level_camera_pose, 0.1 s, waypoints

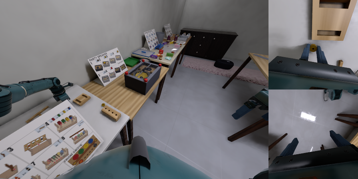R 474 323 193, 0 100 0, -100 0 4, 110. L -502 546 435, 0 100 1, 77 0 -64, 23. Base. Camera 563, 0 67 74, 100 0 0
R618581298500600500400500504110 L375636359500600501577500436023 B500500500

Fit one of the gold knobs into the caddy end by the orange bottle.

L380626361499600500576500436000
